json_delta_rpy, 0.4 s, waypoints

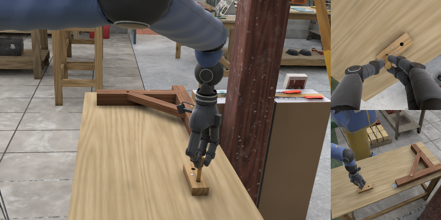R 698 -461 103, 0 0 -100, 88 48 0, 4, tips 0 -13 175, 15 13 177, -15 13 177. Base. Camera 134 -1279 644, 44 82 -37, 89 -45 6

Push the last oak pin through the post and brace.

{"arm": {"position": {"x": 0.1, "y": 0.6, "z": 43.5}, "rotation": {"roll": 0.0, "pitch": 0.1, "yaw": 0.0}, "grip": 0.00, "thumb": {"thumb_x": 0.0, "thumb_y": 16.0, "thumb_z": -8.0}, "index": {"index_x": 0.0, "index_y": -14.0, "index_z": -6.0}, "middle": {"middle_x": 0.0, "middle_y": -12.5, "middle_z": -5.0}}}
